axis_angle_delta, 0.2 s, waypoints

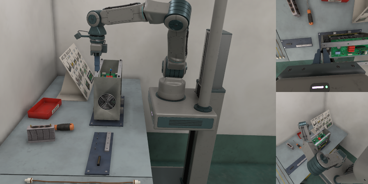R 445 119 292, 0 0 -100, 0 -100 0, 8. Base. Camera 320 1250 639, -6 -92 -38, -100 4 6

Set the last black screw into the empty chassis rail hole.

position: 0.6 -1.1 -0.5; rotation: -0.63 -0.77 -0.04 0.1; gripper: 0.7
base: 0.0 0.0 0.0
